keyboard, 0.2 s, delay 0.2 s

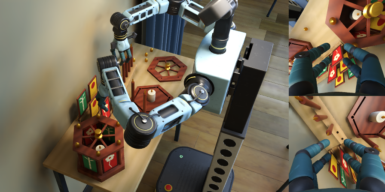R -89 1070 1252, 0 100 -1, 62 -1 -78, 28, tips 19 -22 131, 19 22 131, -19 21 131, -19 -22 131. L -119 1039 925, 0 100 0, -93 0 -36, 27, tips 18 22 131, 19 -22 131, -19 -22 131, -19 22 131. Base. Camera 1285, 2 73 68, 100 -2 0

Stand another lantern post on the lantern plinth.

-
